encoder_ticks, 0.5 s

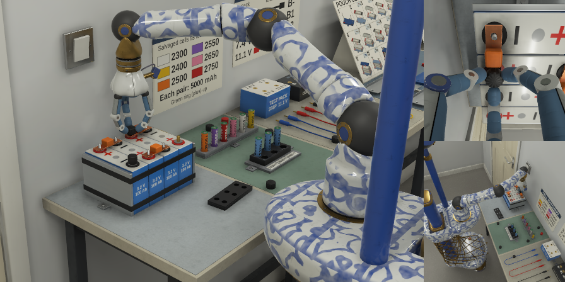R joints 22 66 70 63 -60 84 -115, 648 71 145, 1 0 -100, -87 50 -1, 23, tips 0 -20 145, 17 10 146, -16 9 146. Torso joints 579. Base. Camera -502 1179 853, 57 -71 -43, -77 -63 2
2304,2804,2841,2769,1363,3001,739,23,0,-20,145,17,10,146,-16,9,146,579,0,0,2048

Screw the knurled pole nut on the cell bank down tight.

2305,2809,2877,2748,1348,3039,507,14,0,-12,147,18,11,146,-10,6,146,579,0,0,2048
